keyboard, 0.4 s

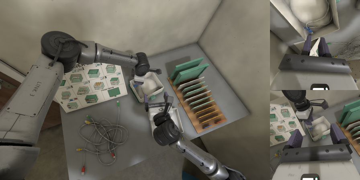R 96 537 203, -11 32 94, 99 1 12, 85. L 29 655 355, 0 100 -1, -17 -1 -99, 24. Base. Head 17 66. Camera 804, 0 91 41, 100 0 0

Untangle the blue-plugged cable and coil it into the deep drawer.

L> d6 f18 s6 e16
